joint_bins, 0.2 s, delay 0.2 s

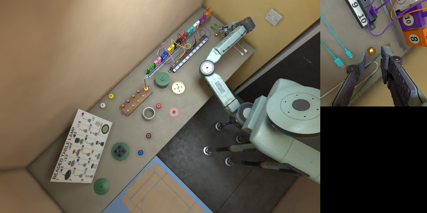R joints 21 93 75 89 -62 -103 32, 576 -541 133, 46 -18 -87, 60 -66 45, 27. Torso joints 605. Base. Camera 563 445 1440, 10 -21 -97, -87 -49 1

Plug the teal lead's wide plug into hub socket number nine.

128 122 124 124 115 127 108 57 130 128 128 128
